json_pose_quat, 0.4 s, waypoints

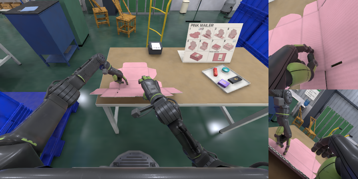R 433 -45 957, 51 15 -85, 82 21 53, 68, tips 15 6 125, 21 88 125, 4 88 125, -12 89 122, -28 90 109. L 592 116 816, -21 5 -98, -35 93 12, 0, tips 33 -78 95, 29 -112 120, 6 -40 64, -10 -38 58, -22 -38 54. Base. Head 0 52. Camera 95 0 1394, 62 0 -79, 0 -100 0
{"right": {"position": [0.433, -0.045, 0.957], "rotation": [0.163, 0.587, 0.761, 0.222], "gripper": 0.068, "thumb": [0.015, 0.006, 0.125], "index": [0.021, 0.088, 0.125], "middle": [0.004, 0.088, 0.125], "ring": [-0.012, 0.089, 0.122], "little": [-0.028, 0.090, 0.109]}, "left": {"position": [0.592, 0.116, 0.816], "rotation": [0.099, 0.181, -0.978, -0.042], "gripper": 0.000, "thumb": [0.033, -0.078, 0.095], "index": [0.029, -0.112, 0.120], "middle": [0.006, -0.040, 0.064], "ring": [-0.010, -0.038, 0.058], "little": [-0.022, -0.038, 0.054]}, "base": [0.000, 0.000, 0.000], "head": [-0.002, 0.908]}

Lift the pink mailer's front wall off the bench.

{"right": {"position": [0.488, -0.044, 1.009], "rotation": [0.162, 0.587, 0.761, 0.222], "gripper": 0.066, "thumb": [0.014, 0.008, 0.124], "middle": [0.004, 0.089, 0.125]}, "left": {"position": [0.590, 0.119, 0.806], "rotation": [0.102, 0.182, -0.976, -0.063], "index": [0.026, -0.102, 0.124], "middle": [0.005, -0.040, 0.065], "little": [-0.021, -0.038, 0.054]}, "head": [0.001, 0.907]}
